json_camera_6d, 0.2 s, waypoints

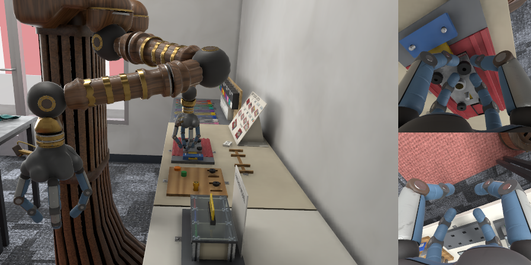R -349 198 821, -5 96 29, 93 -6 37, 60, tips 0 -40 179, 40 0 179, 0 40 179, -40 0 179. L -69 66 1782, -6 95 30, -93 5 -37, 37, tips 0 28 179, 28 0 178, 0 -28 179, -29 0 179. Base. Camera 644, 5 -96 -29
{"right": {"position": [-0.349, 0.198, 0.821], "rotation": [-0.374, -0.289, 0.882, 0.926, -0.062, 0.372], "gripper": 0.060, "thumb": [0.000, -0.040, 0.179], "index": [0.040, 0.000, 0.179], "middle": [0.000, 0.040, 0.179], "ring": [-0.040, 0.000, 0.179]}, "left": {"position": [-0.069, 0.066, 1.782], "rotation": [0.367, 0.297, -0.882, -0.928, 0.053, -0.368], "gripper": 0.037, "thumb": [0.000, 0.028, 0.179], "index": [0.028, 0.000, 0.178], "middle": [0.000, -0.028, 0.179], "ring": [-0.029, 0.000, 0.179]}, "base": [0.000, 0.000, 0.000]}

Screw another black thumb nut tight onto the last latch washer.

{"right": {"position": [-0.350, 0.198, 0.821], "rotation": [-0.374, -0.289, 0.881, 0.926, -0.062, 0.372], "gripper": 0.060, "thumb": [0.000, -0.039, 0.179], "index": [0.040, 0.000, 0.179], "middle": [0.000, 0.040, 0.179], "ring": [-0.040, 0.000, 0.179]}, "left": {"position": [-0.069, 0.066, 1.782], "rotation": [0.737, 0.242, -0.631, -0.674, 0.178, -0.717], "gripper": 0.037, "thumb": [0.000, 0.028, 0.178], "index": [0.028, 0.000, 0.178], "middle": [0.000, -0.028, 0.179], "ring": [-0.028, 0.000, 0.179]}, "base": [0.000, 0.000, 0.000]}
